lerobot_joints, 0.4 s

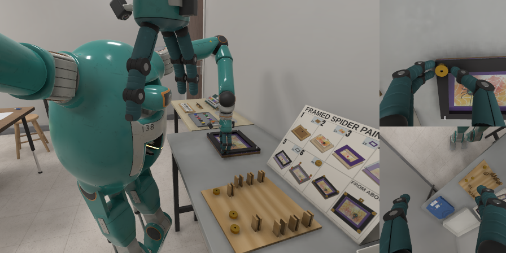R joints 96 81 -47 107 115 -116 -33, 370 -286 1195, 0 0 -100, 0 100 0, 126, tips 0 -75 146, 12 74 147, -12 74 147. L joints 96 83 -127 128 -108 43 -172, 298 323 804, 0 -4 -100, -52 85 -3, 31, tips 0 24 145, 12 -23 147, -12 -24 147. Torso joints 483. Base. Camera 529 -545 1264, -39 84 -37, 91 42 -1
{"right_j1.pos": 95.7, "right_j2.pos": 80.7, "right_j3.pos": -47.1, "right_j4.pos": 107.0, "right_j5.pos": 115.4, "right_j6.pos": -115.6, "right_j7.pos": -33.1, "right_grip.pos": 100, "right_thumb_x.pos": 0.0, "right_thumb_y.pos": -74.9, "right_thumb_z.pos": 145.6, "right_index_x.pos": 11.5, "right_index_y.pos": 73.7, "right_index_z.pos": 146.7, "right_middle_x.pos": -11.5, "right_middle_y.pos": 73.7, "right_middle_z.pos": 146.7, "left_j1.pos": 96.0, "left_j2.pos": 83.1, "left_j3.pos": -127.2, "left_j4.pos": 127.9, "left_j5.pos": -108.5, "left_j6.pos": 42.8, "left_j7.pos": -172.2, "left_grip.pos": 24, "left_thumb_x.pos": 0.0, "left_thumb_y.pos": 24.2, "left_thumb_z.pos": 145.0, "left_index_x.pos": 11.5, "left_index_y.pos": -22.8, "left_index_z.pos": 146.5, "left_middle_x.pos": -11.5, "left_middle_y.pos": -23.9, "left_middle_z.pos": 146.7, "t1.pos": 482.6, "forward.pos": 0.0, "left.pos": 0.0, "turn_left.pos": 0.0}

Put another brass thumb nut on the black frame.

{"right_j1.pos": 95.7, "right_j2.pos": 80.7, "right_j3.pos": -47.1, "right_j4.pos": 107.0, "right_j5.pos": 115.4, "right_j6.pos": -115.6, "right_j7.pos": -33.1, "right_grip.pos": 100, "right_thumb_x.pos": 0.0, "right_thumb_y.pos": -74.9, "right_thumb_z.pos": 145.6, "right_index_x.pos": 11.5, "right_index_y.pos": 73.6, "right_index_z.pos": 146.8, "right_middle_x.pos": -11.5, "right_middle_y.pos": 73.6, "right_middle_z.pos": 146.8, "left_j1.pos": 96.3, "left_j2.pos": 83.3, "left_j3.pos": -127.2, "left_j4.pos": 128.1, "left_j5.pos": -108.1, "left_j6.pos": 43.0, "left_j7.pos": -172.5, "left_grip.pos": 25, "left_thumb_x.pos": 0.0, "left_thumb_y.pos": 25.0, "left_thumb_z.pos": 145.0, "left_index_x.pos": 11.5, "left_index_y.pos": -24.1, "left_index_z.pos": 146.5, "left_middle_x.pos": -11.5, "left_middle_y.pos": -24.3, "left_middle_z.pos": 146.7, "t1.pos": 482.6, "forward.pos": -0.2, "left.pos": -0.1, "turn_left.pos": 0.0}
